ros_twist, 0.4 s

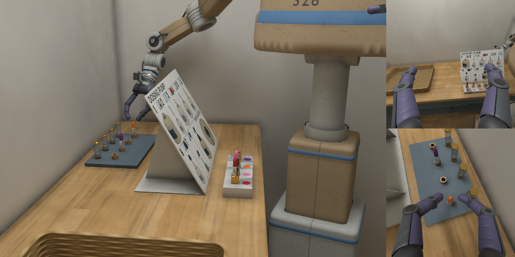R 41 -664 952, 66 -1 -76, -2 -100 0, 28, tips 0 -22 146, 0 22 147. L 310 130 1329, 29 -95 -15, -96 -29 -3, 126, tips 0 75 146, 0 -74 147. Base. Camera 1201 169 1354, -85 -43 -30, -45 89 -1

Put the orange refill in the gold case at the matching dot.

right_twist: {linear: {x: 0.000, y: 0.001, z: -0.075}, angular: {x: 0.00, y: 0.00, z: 0.00}}
right_gripper: {position: 0.028}
right_thumb: {thumb_x: 0.000, thumb_y: 0.000, thumb_z: 0.000}
right_index: {index_x: 0.000, index_y: 0.000, index_z: 0.000}
left_twist: {linear: {x: 0.000, y: 0.000, z: 0.000}, angular: {x: 0.00, y: 0.00, z: 0.00}}
left_gripper: {position: 0.126}
left_thumb: {thumb_x: 0.000, thumb_y: 0.000, thumb_z: 0.000}
left_index: {index_x: 0.000, index_y: 0.000, index_z: 0.000}
cmd_vel: {linear: {x: 0.000, y: 0.000}, angular: {z: 0.000}}
